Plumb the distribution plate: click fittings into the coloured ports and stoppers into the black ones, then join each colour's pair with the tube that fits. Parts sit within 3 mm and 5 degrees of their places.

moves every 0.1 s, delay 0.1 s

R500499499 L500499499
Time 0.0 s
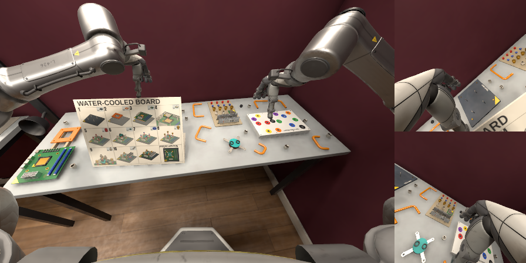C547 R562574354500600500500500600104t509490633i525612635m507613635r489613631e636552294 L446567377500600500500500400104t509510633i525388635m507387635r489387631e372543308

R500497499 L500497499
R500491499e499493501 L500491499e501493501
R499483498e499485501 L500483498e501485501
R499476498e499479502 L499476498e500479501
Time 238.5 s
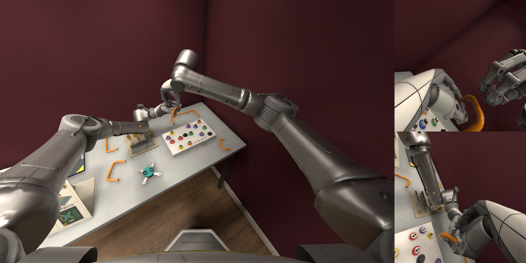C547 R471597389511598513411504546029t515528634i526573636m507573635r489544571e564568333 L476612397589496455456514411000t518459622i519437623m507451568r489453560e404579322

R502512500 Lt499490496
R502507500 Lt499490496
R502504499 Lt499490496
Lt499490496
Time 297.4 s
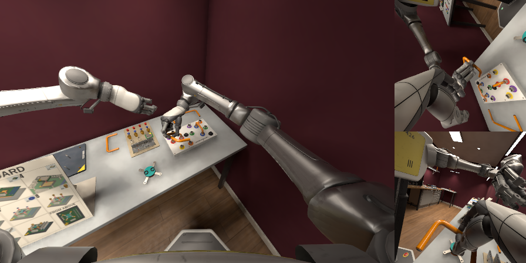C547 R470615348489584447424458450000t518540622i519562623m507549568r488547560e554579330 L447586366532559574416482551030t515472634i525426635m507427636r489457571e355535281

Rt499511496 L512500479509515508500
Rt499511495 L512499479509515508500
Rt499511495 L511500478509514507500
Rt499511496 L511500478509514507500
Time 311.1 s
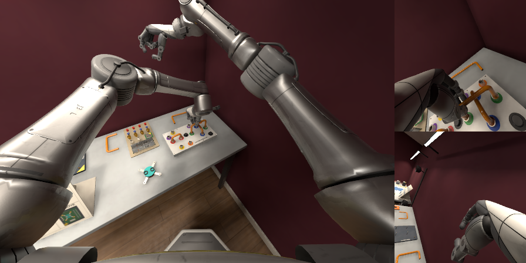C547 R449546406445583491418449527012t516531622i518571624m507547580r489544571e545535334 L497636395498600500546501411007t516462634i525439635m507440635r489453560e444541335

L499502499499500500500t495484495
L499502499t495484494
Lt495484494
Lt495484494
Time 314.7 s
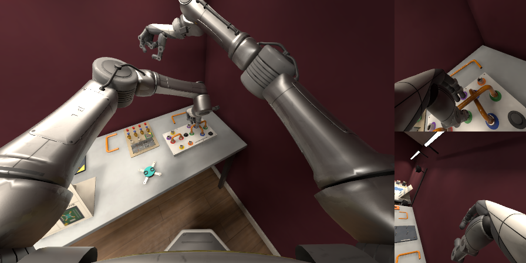C547 R449546406445583491418449527012t516531622i518571624m507547580r489544571e545535334 L497638395499600498546498411026t515472634i526429635m507429635r489455565e443543335

L500489498i500499500
L500485499r500501503
L500485499r500501502
L500488498
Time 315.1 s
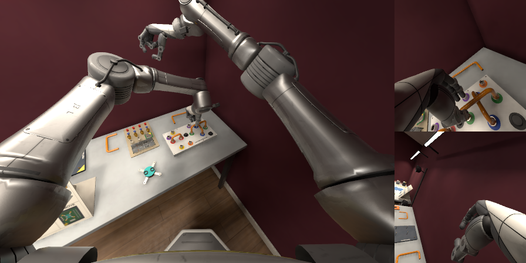C547 R449546406445583491418449527012t516531622i518571624m507547580r489544571e545535334 L497633395499600498547498412027t515471634i526428635m507428635r489456571e442539335

hold
hold
hold
hold
L500496499
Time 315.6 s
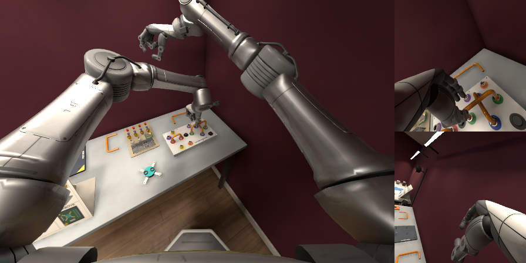C547 R449546406445583491418449527012t516531622i518571624m507547580r489544571e545535334 L497631395499600498546498411027t515471634i526428635m507428635r489457571e442538335

L500492499
L500487499
L500484499
L500486499
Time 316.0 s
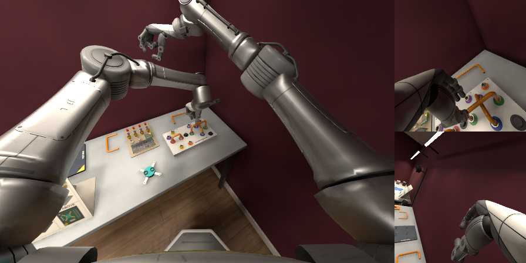C547 R449546406445583491418449527012t516531622i518571624m507547580r489544571e545535334 L497627395499600498546498411027t515471634i526428635m507428635r489457571e441535335

L501490498
L501495498
hold
L500499499
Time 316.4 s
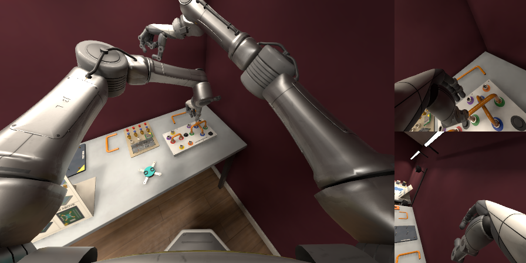C547 R449546406445583491418449527012t516531622i518571624m507547580r489544571e545535334 L497624395499600498546498411027t515471634i526428635m507428635r489457571e441533335

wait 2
Lt499504502i499494502m499504498
Lt497516503i497481503m498517485
Lt495528501i496469501m499522467
Lt495532497i495469497m500518457
Lt497523496i494480496m501507465
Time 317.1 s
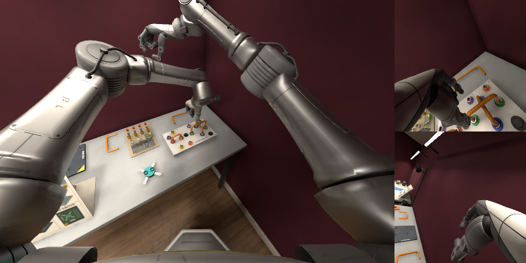C547 R449546406445583491418449527012t516531622i518571624m507547580r489544571e545535334 L497624395499600498546498411044t512487637i523407638m505446616r489457571e441533335

Li495491497m501502484
Li497498499m501500494
Lt500501500m500500497
hold
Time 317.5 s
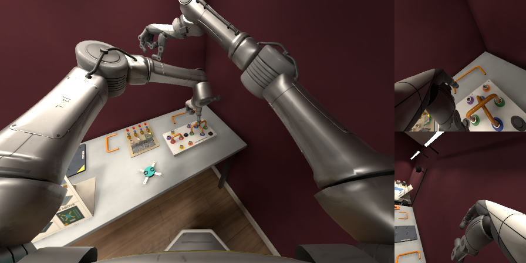C547 R449546406445583491418449527012t516531622i518571624m507547580r489544571e545535334 L497624395499600498546498411072t509510633i516390635m507453582r489457571e441533335

Rt499497504i500505505m500500505
Rt497486510i500517510m499504523
Rt494472512i502531511m498528546
Rt494468506i506531505m499554546
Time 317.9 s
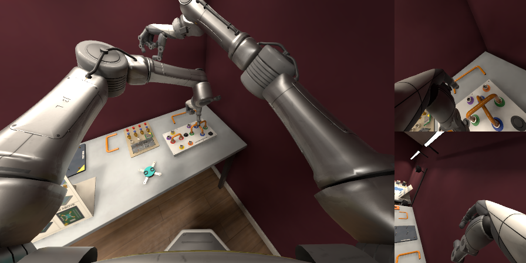C547 R449546406445583491418449527021t515525627i518579630m507547589r489544571e545535334 L497624395499600498546498411072t509510633i516391635m506453580r489457571e441533335

Rt496475500i506520499m501557527
Ri505508498m502536506
Rt499494499i503503499m501515500
hold
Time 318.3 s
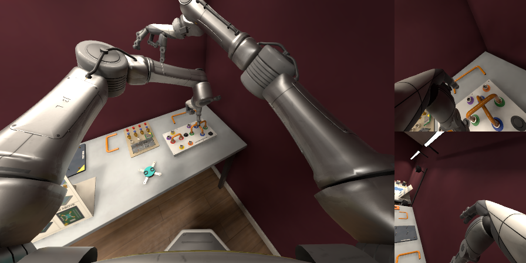C547 R449546406445583491418449527101t509492633i524611635m506608635r489544571e545535334 L497624395499600498546498411072t509510633i516391635m506453580r489457571e441533335

hold
R507505500499501499500t501504501i500495501m500497500 L489500501500497500500t500498501i500499500
R515513503498503498500t501508501i500492501m500494500 L476502503500493500500t501496501i500501500
R523522508498504497500t502510500i500490500m500491500 L462504505500488500500t501493500i500504500
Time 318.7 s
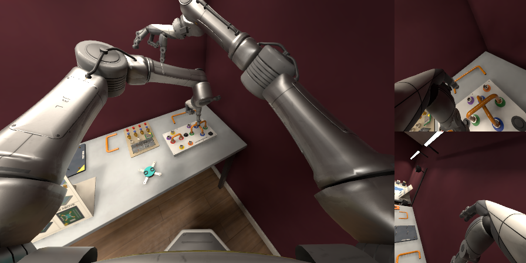C547 R450547406446583491418450527104t509491633i526611635m506611635r489544571e546536334 L495624395499600498548498412072t509510633i516390635m506453580r489457571e440533335

R529529511498505496500t502510500i500490500m500490500 L452505506500485500500t502491500i500507500
R532532512497505495500t502509500i500490500m500490500 L446505508500484500500t501492500i500509500
R532532512497505494500t502510500i500490500m500490500 L446505507500484500500i500510500
R530530511497505494500t502510500i500490500m500489500e505507501 L446505506500484501500t501497499i500510497
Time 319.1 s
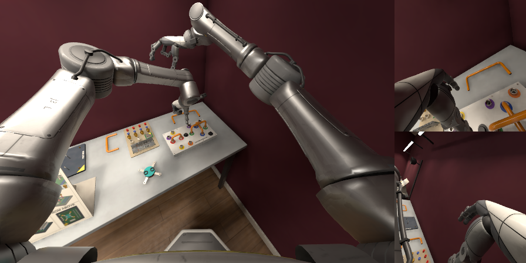C547 R462559411450586492418455535078t511504634i525597635m506599635r489544571e554542335 L476627398500600497565498424057t510499635i516399635m506453580r489457571e429534334

R527526509498504495500t502511500i500490500m500489500e503506500 L446505504500483501500t501494499i500510493
R521520506498503497500t502511500i500490500m501489500e499505500 L446505501501483501500t502491496i500509491
R515513503499502498500t502510500i500489500m501490500 L446505498501484501500t502490493i500509492
R508505500t501509500i500495500m500490500 L446505495500484500500t502490490i500509495
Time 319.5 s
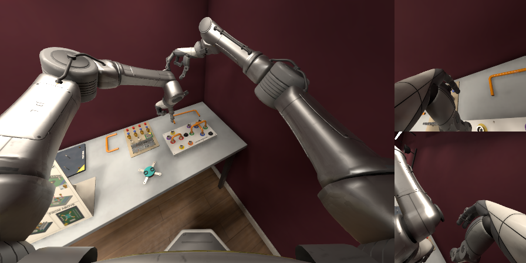C547 R473571416455589491417462541050t513517634i525583635m507585635r489544571e558545335 L452629401500600498582499442042t512492633i517413628m506453580r489457571e419536332

R503501498500501499500t501507500i500495500m500495500 L446506493500484500500t502491492i501510498
Rt500502500i500496500m500496500 L447505492500484501500t502491496i501506500
Rt500499500i500499500m500499500 L447505490500484501500t502492499i501505500
Rt500503499i500498499m500497499 L448505488500483501500i500504500
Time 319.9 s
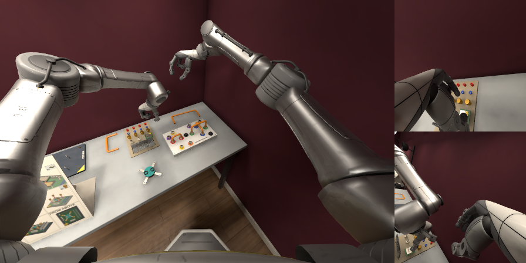C547 R475573417456590491417464543033t515526634i525575635m507576635r489544571e560546335 L429632399501600498593499463024t515479622i517425624m506453580r489457571e407538329

Rt500500501i500499500m500499500 L448505486500483501500t501495500
Rt500501500m500499500 L449505484500484500500t501495500i500502500
Rt500508498i500496499m500496499r500500498 L450504482500484500500t500499500
Rt500502500i500499500m500499500r500500501 L450505479500484501500t500497499i501505499m500499499r500500499
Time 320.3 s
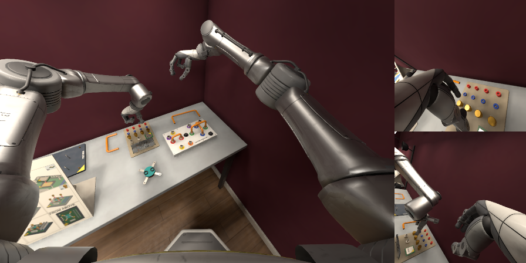C547 R475573417456590491417464543030t515527634i525574635m507573635r489544571e560546335 L403635393501600499600499491014t516471622i518428624m506454580r489457571e393540323

Rt500499501i500501501m500501501r500500501 L451504477500484501500t500498500i500501500m500499500r500499500
Ri500502501 L452504476501483501500r500500501
Rm500501500 L452504475501483501500r500500501
L453505474500484500500
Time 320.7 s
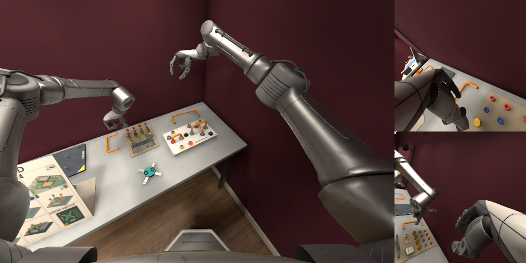C547 R475573417456590491417464543029t515528634i525573636m507573636r489544571e560546335 L381638384500600500599500516012t516469622i518429624m506453580r489456572e383542316

L454507475500484500500e487508491
L462516480500485501500e494516496
L473525485500487501500e501526502
L486527491500491500500
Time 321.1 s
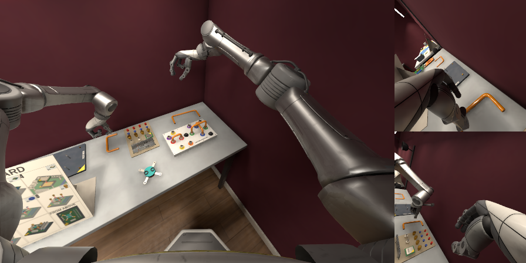C547 R476573417456590491417464543029t515528634i525573636m507573635r489544571e560546335 L363644375500600500592500538012t516469622i518429624m506453580r489456572e378548313

L495521496500495500500
L500510498
L501502498
hold
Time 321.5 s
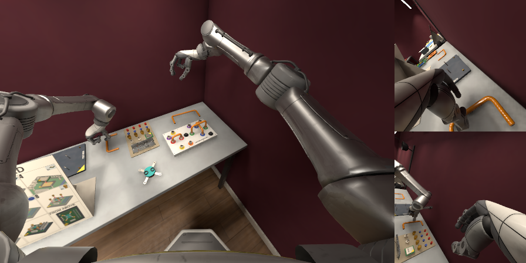C547 R476573417456590491417464543029t515528635i525573636m507573635r489544571e560546335 L360652373501600500590500544012t516469622i518429624m506453580r489456572e379552313

hold
hold
hold
hold
L502498499
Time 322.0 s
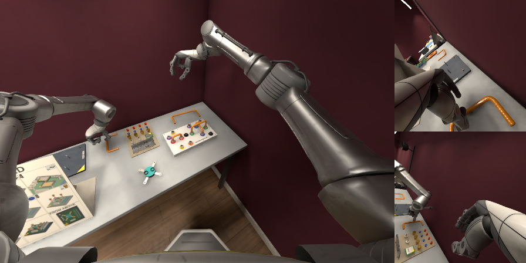C547 R476573417456590491417464543029t515528635i525573636m507573635r489544571e560546335 L360652373500600500590500544012t516469622i518429624m506453580r489456572e379552313

hold
hold
hold
L504506499
L507513499
